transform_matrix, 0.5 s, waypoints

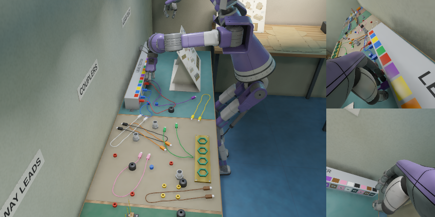R 431 -239 333, 1 0 -100, 94 -34 1, 23, tips 15 28 124, 24 65 125, 6 66 125, -10 40 66. L 528 125 52, 0 0 -100, 0 -100 0, 19, tips 14 -30 124, 24 -64 125, 6 -64 125, -10 -40 65. Base. Camera 282 1612 966, 9 -79 -60, -99 -10 -1
right matrix: 0.337 0.942 0.011 0.431 0.942 -0.337 -0.004 -0.239 0.000 0.011 -1.000 0.333; gripper: 0.023; thumb: 0.015 0.028 0.124; index: 0.024 0.065 0.125; middle: 0.006 0.066 0.125; ring: -0.010 0.040 0.066
left matrix: 1.000 0.000 0.004 0.528 0.000 -1.000 -0.001 0.125 0.004 0.001 -1.000 0.052; gripper: 0.019; thumb: 0.014 -0.030 0.124; index: 0.024 -0.064 0.125; middle: 0.006 -0.064 0.125; ring: -0.010 -0.040 0.065
base: 0.000 0.000 0.000

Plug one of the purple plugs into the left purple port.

right thumb: 0.015 0.027 0.124; middle: 0.007 0.066 0.125
left matrix: 1.000 -0.001 0.004 0.528 -0.001 -1.000 -0.001 0.125 0.004 0.001 -1.000 0.052; gripper: 0.000; thumb: 0.018 -0.038 0.124; index: 0.021 -0.057 0.125; middle: 0.004 -0.052 0.121
